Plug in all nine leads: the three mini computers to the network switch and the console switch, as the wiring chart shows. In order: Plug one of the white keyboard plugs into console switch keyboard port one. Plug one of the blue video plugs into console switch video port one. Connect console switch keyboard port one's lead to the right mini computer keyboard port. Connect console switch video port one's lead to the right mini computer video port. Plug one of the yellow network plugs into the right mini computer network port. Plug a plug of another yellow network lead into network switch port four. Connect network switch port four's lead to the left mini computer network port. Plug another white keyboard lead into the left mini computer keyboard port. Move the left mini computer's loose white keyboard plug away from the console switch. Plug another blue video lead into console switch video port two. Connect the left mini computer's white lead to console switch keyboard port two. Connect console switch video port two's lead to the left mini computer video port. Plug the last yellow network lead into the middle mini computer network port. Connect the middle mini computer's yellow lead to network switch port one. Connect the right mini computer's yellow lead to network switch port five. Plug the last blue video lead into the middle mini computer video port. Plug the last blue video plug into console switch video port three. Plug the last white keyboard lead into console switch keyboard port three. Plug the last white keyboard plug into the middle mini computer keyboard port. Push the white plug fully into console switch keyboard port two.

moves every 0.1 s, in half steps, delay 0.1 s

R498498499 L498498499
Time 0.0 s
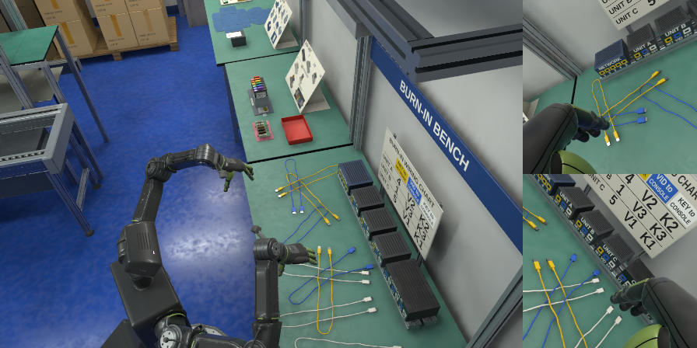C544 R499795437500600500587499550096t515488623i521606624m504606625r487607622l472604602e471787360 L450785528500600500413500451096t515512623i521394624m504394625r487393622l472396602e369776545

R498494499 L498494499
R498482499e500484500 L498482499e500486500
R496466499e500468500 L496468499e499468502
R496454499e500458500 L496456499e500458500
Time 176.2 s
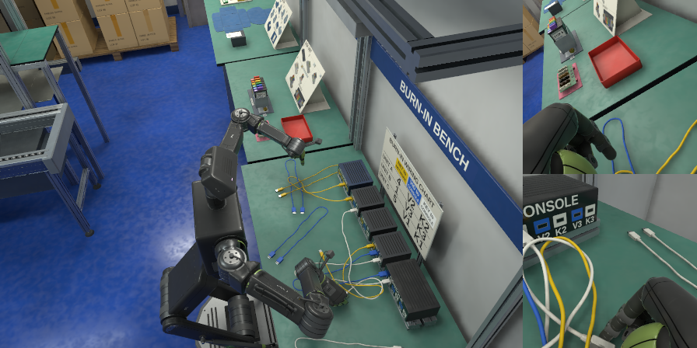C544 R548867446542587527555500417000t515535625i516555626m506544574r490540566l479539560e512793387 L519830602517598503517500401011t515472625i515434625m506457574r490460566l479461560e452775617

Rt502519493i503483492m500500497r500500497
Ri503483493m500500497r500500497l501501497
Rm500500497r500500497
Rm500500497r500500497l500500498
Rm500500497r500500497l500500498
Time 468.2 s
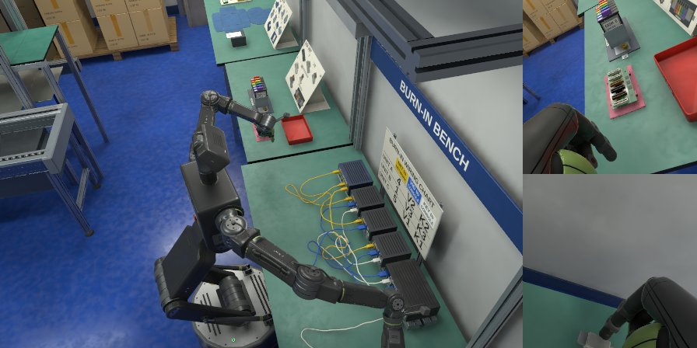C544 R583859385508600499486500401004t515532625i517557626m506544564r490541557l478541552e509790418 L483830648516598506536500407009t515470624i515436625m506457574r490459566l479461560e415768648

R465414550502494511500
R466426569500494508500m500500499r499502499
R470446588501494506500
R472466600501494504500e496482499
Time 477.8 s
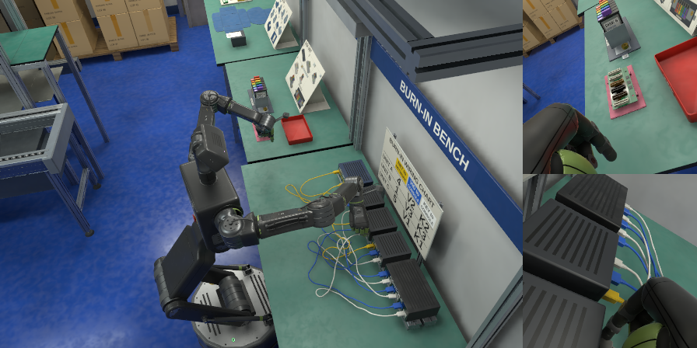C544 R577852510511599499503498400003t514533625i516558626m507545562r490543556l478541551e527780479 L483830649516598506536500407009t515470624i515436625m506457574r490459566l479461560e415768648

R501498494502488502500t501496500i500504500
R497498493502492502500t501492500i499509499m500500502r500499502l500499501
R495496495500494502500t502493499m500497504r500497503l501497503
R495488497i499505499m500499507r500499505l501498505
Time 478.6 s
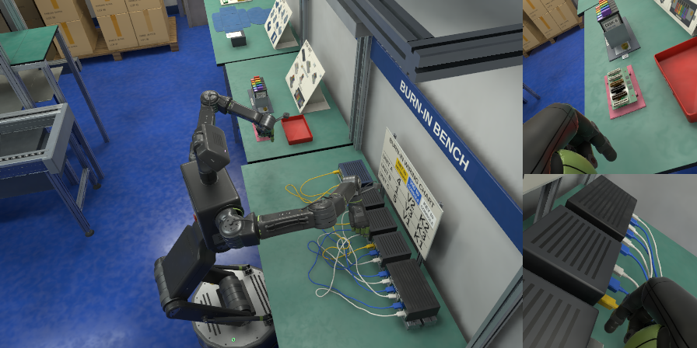C544 R573846508511599500512498401017t515523624i515567625m507543569r490541561l479539556e526773471 L483830649516598506536500407009t515470624i515436625m506457574r490459566l479461560e414768648

R490472400503498495500i500499500m499501504r500500502l500500502
R505488376503498495500t500502500r500500502
R513494374501498494500r500500502l501500502e477486400
R517496377501498494500m500500501r500500502
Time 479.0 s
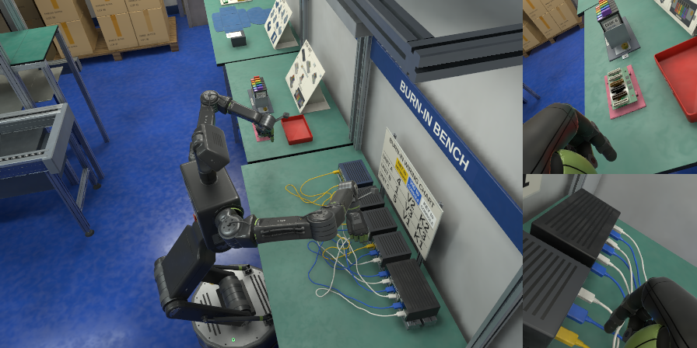C544 R572840491515599502513500401014t515526624i515567625m506544573r490541563l478539558e524769454 L483830649516598506536500407009t515470624i515436625m506457574r490459566l479461560e414768648

R515496376501498494500
R513498374501498494500r500499501e460526396
R515496376501498494500m500500501e454530403
R515498376501498494500e452538413
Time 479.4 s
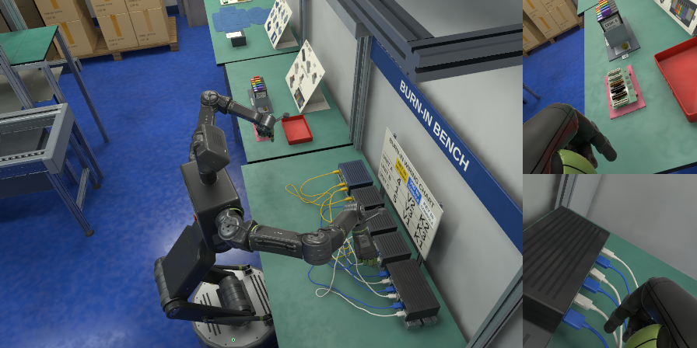C544 R576840460520598503515500401014t515527624i515567625m506544574r490540565l479539559e514772426 L483830649516598506536500407009t515470624i515436625m506457574r490459566l479461560e414768648

R514502380501498494500
R511512404501498494500
R509518435499498494500e474528466
R506518460499500496500
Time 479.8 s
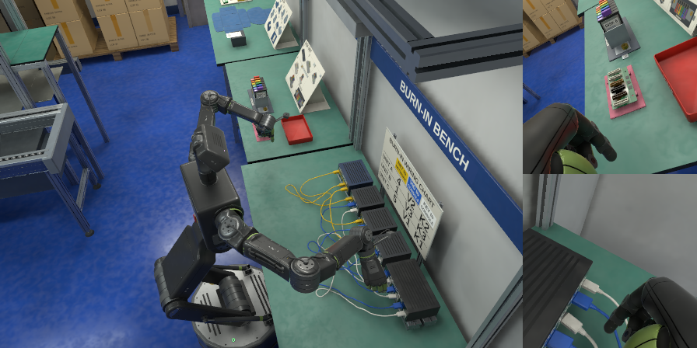C544 R579841439523597505517501401014t515527624i515567625m506544574r490540566l479539559e506777415 L483830648516598506536500407009t515470624i515436625m506457574r490459566l479461560e415768648

R503512476
R500504490
hold
hold
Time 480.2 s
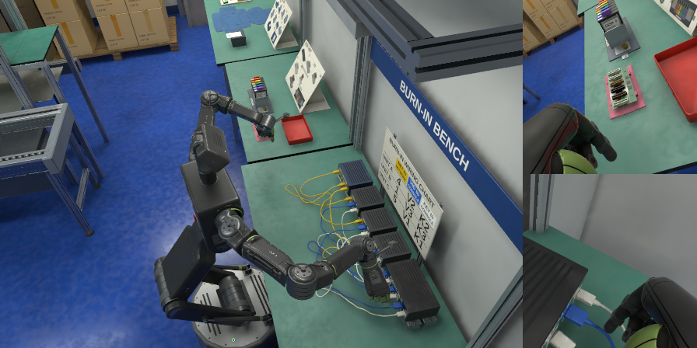C544 R580844433525597504517500401014t515527624i515567625m506544574r490540566l479539559e504780412 L483830648516598506536500407009t515470624i515436625m506457574r490459566l479461560e415768648

hold
hold
R498496502
R497496504
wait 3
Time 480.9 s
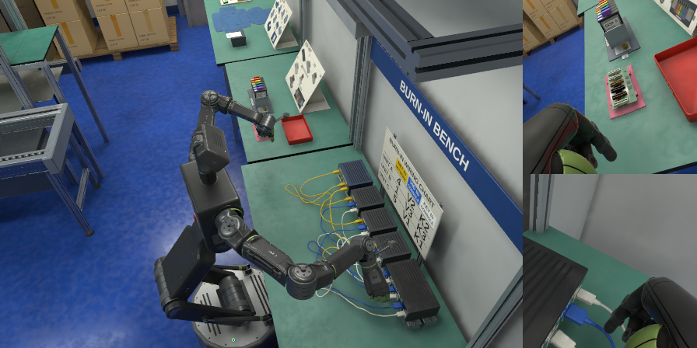C544 R580844433525597504517500401014t515527624i515567625m506544574r490540566l479539559e504780412 L483830648516598506536500407009t515470624i515436625m506457574r490459566l479461560e415768648

R500500502t500504500i500495500
R502504502
R507508506500504498500t500504500i501495500
R509512506500506498500t500504500i501497500
R511514508t500503499i501495499
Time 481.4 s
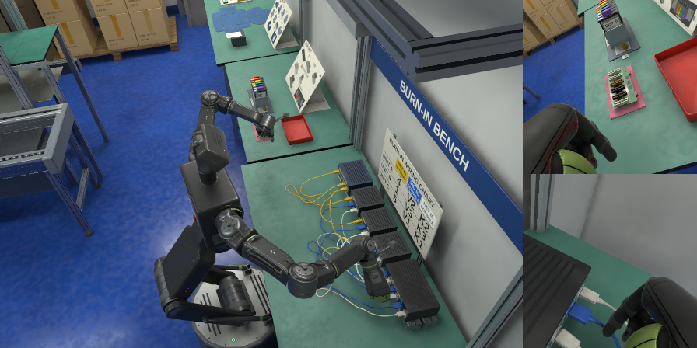C544 R582846434526597504515500401007t515531624i516562626m506544574r490540566l479539559e505780413 L483830648516598506536500407009t515470624i515436625m506457574r490459566l479461560e415768648

R509512506502504500500t501513496i502485495m500500497r500501498l500501498
R507508506t500504499i500495499m500500499r500501500l500501500
R504504503500502500500t501511497i501490496m500500498r500500498l500500498
R502500500t500493502i499508502m500500502r500499502l500500501
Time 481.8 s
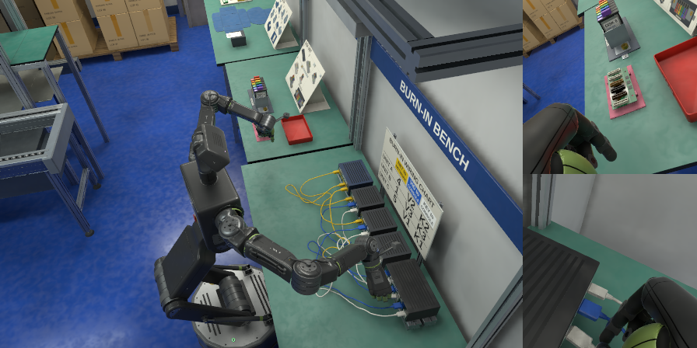C544 R584849435525597504513501401000t516539622i517553623m506544573r490541565l479540559e508781416 L483830648516598506536500407009t515470624i515436625m506457574r490459566l479461560e415768648

Rt500494502i499508502
R498498502t499494502
hold
hold
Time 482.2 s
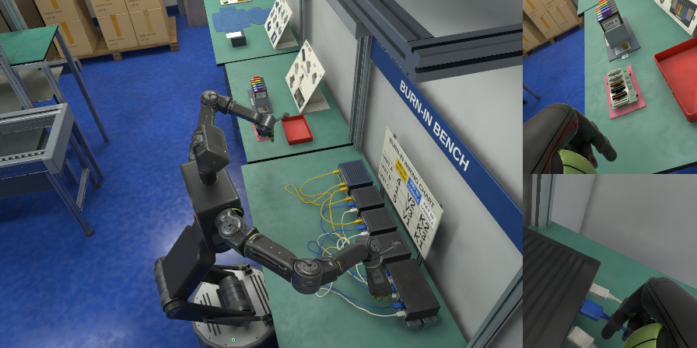C544 R584849435525597504512501401003t515533624i516560625m506544575r490540566l479539559e508781417 L483830648516598506536500407009t515470624i515436625m506457574r490459566l479461560e415768648

R498500500
R498504500
R498506500
R498508500
R498508500
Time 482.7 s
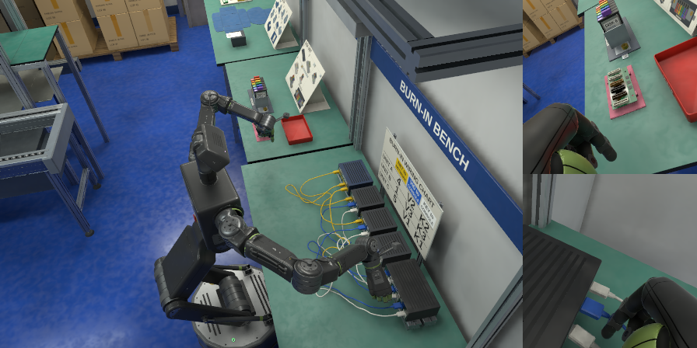C544 R584850436525597504512501401004t515533624i516560625m506544575r490540566l479539559e508781417 L483830648516598506536500407009t515470624i515436625m506457574r490459566l479461560e415768648

R498508500
R498508500
R498508502
R498506502
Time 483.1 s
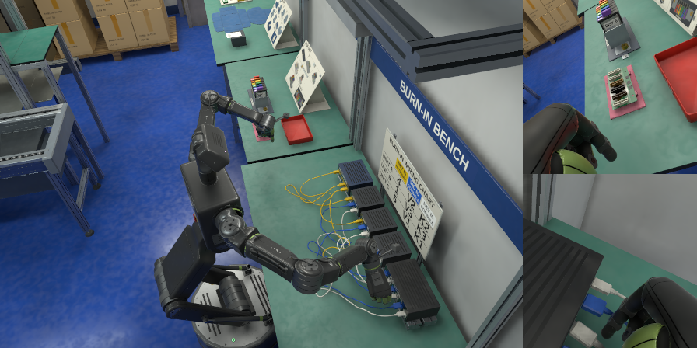C544 R584853436525597504512501401004t515533624i516560625m506544575r490540566l479539559e509782418 L483830648516598506536500407009t515470624i515436625m506457574r490459566l479461560e415768648

R498504500
hold
hold
R500496500t500502500i500499500
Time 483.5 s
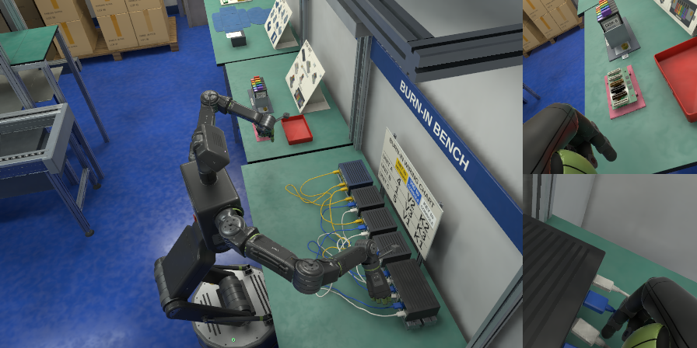C544 R584854436525597504512501401004t515533624i516560625m506544575r490540566l479539559e509782418 L483830648516598506536500407009t515470624i515436625m506457574r490459566l479461560e415768648

R502494502t500505500i500497500
Ri500496500
Rt500505500i500496500
Rt500499500i500496500
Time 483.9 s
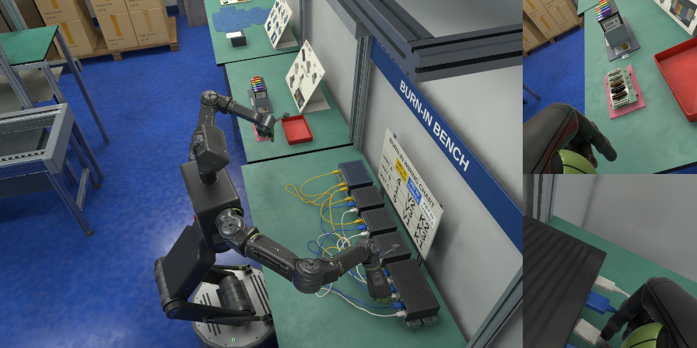C544 R585854436525597504512501401000t514537625i516557625m506544575r490540566l479539559e509782418 L483830649516598506536500407009t515470624i515436625m506457574r490459566l479461560e415768648

Ri501496500
Rt501505499i501497499
Rt501511497i501493497m500500498r500501498l500500499
Rt501513497i501492497m500500497r500500497l501500497
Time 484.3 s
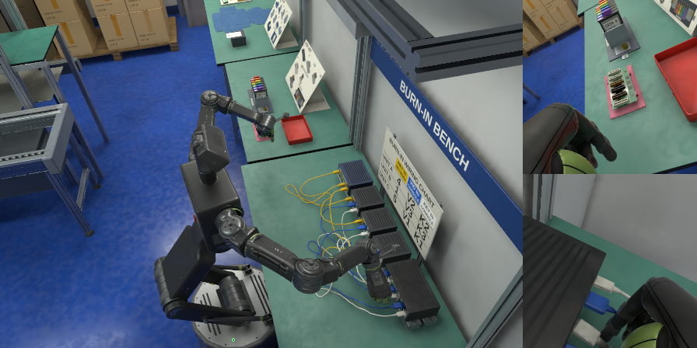C544 R584854436525597504512501401000t515537625i516555625m506544574r490540566l479539559e509782418 L483830648516598506536500407009t515470624i515436625m506457574r490459566l479461560e415768648

Rm500500497r500500497
Rm500500497r500500497
Ri502491497m500500497r500500497l500500498
Ri502490497m500500497r500500497l500500498
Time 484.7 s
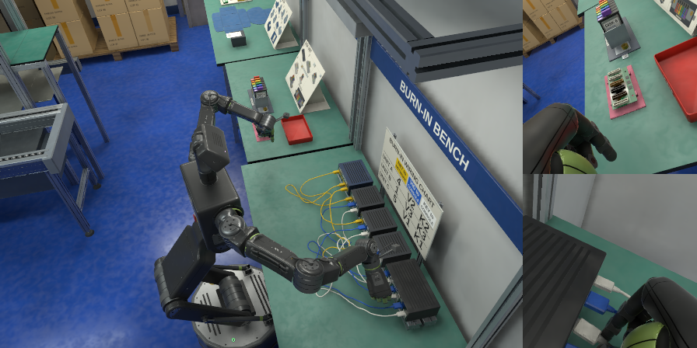C544 R584854436525597504512501401000t514539625i516556626m506544571r490540563l479540556e509782418 L483830648516598506536500407009t515470624i515436625m506457574r490459566l479461560e415768648

hold
R500498500m500500497r500500497l500501498
hold
Rt502512496i502489496m500500497r500501497l500501498
R500498498500504500500t502514495i502487495m500500497l500501498
R501498496500506500500t502516494i502485494
